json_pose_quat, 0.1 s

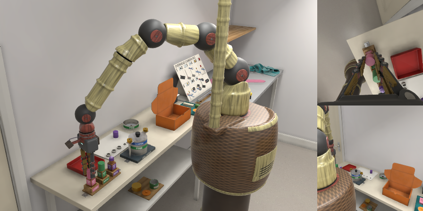R 294 616 101, 0 0 -100, 100 -2 0, 29. Base. Camera -751 1131 913, 69 -60 -40, -65 -76 1
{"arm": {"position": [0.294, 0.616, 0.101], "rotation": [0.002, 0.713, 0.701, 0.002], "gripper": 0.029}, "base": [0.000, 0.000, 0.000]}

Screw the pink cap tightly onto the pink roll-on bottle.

{"arm": {"position": [0.293, 0.614, 0.101], "rotation": [0.002, 0.713, 0.701, -0.003], "gripper": 0.043}}
